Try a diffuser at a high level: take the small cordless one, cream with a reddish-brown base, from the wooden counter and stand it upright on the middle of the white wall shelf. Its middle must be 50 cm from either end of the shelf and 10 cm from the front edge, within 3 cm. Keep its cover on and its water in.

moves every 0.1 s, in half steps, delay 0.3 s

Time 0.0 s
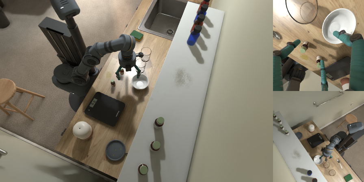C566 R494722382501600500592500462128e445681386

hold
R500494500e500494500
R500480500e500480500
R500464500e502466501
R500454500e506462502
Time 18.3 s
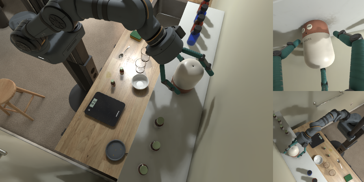C566 R555619318571564471503539592128e448585354

R429454529
R437464526
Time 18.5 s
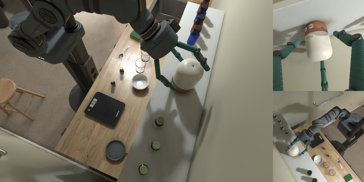C566 R548613321571564471503539592128e439578355

R453474519
R466484514
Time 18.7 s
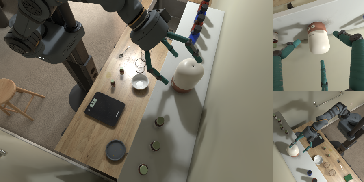C566 R540607325571564471503539592128e431573357

R482494507
hold
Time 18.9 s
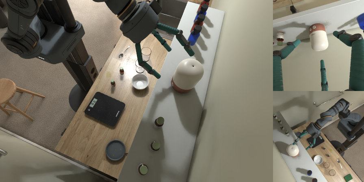C566 R535605326571564471503539592128e427571357

hold
R502500501
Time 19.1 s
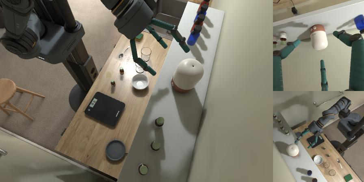C566 R531603328571564471503539592128e422568358

hold
hold
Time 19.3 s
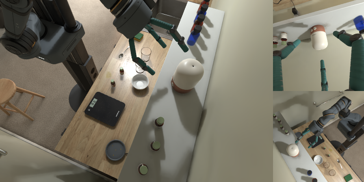C566 R531603328571564471503538592128e422568358

R500498500
hold
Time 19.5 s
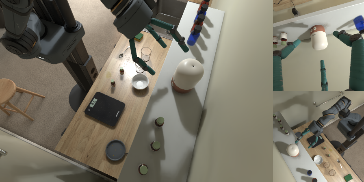C566 R532603328571564471503538592128e422568358

hold
hold
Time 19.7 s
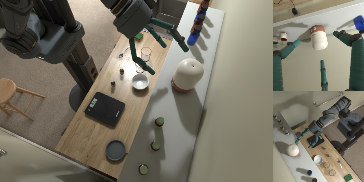C566 R531603328571564471503538592128e422568358

hold
hold
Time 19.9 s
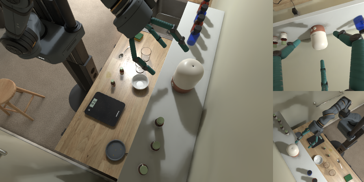C566 R531603328571564471503538592128e422568358

hold
hold
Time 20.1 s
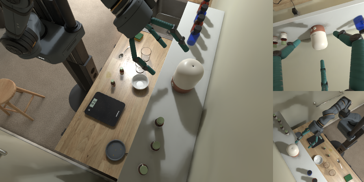C566 R531603328571564471503538592128e422568358

hold
hold
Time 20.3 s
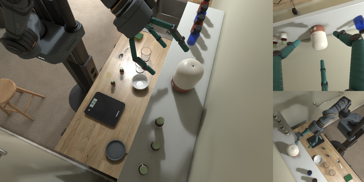C566 R531603328571564471503538592128e422568358

hold
hold
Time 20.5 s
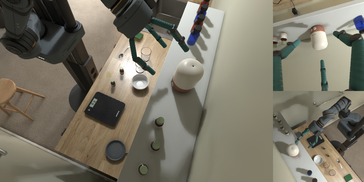C566 R532603328571564471503538592128e422568358

hold
hold
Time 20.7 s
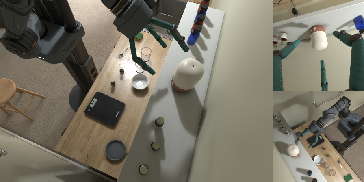C566 R531603328571564471503538592128e423568358

hold
hold
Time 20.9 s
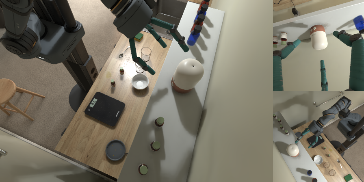C566 R531603328571564471503538592128e422568358

hold
hold
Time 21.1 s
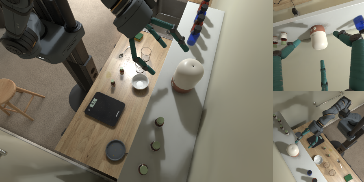C566 R531603328571564471503538592128e422568358

done
